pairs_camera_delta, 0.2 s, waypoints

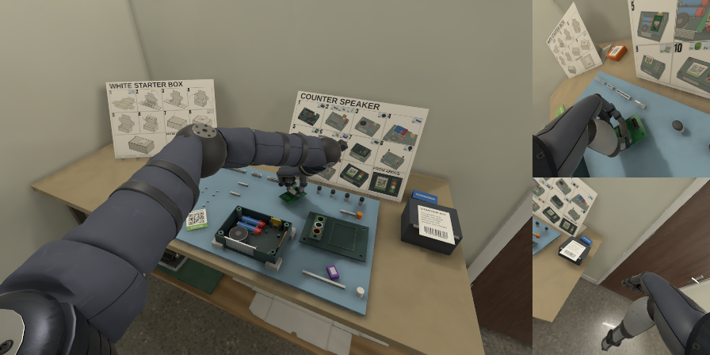R 500 122 248, 0 80 60, 54 -50 67, 96, tips 15 -12 123, 21 106 124, 4 106 125, -13 107 122, -28 104 102. L 85 40 793, -1 80 61, 66 46 -60, 13, tips 15 -27 124, 15 -66 126, 7 -44 66, -9 -40 58, -21 -40 53. Base. Head 33 37. Camera 558, 0 -80 -60

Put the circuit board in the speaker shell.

R: position x=-1 y=+0 z=+0 | L: position x=-12 y=+0 z=-33 rotation rx=-0.4 ry=+19.6 rz=+14.3 grip=-13 thumb thumb_x=+1 thumb_y=-14 thumb_z=-4 index index_x=+2 index_y=+15 index_z=-4 middle middle_x=+0 middle_y=-1 middle_z=-3 ring ring_x=+0 ring_y=+0 ring_z=-1 little little_x=+0 little_y=-1 little_z=-1 | base forward=+0 left=+0 turn_left=+0.0 | head pan=-0.1 tilt=+0.0
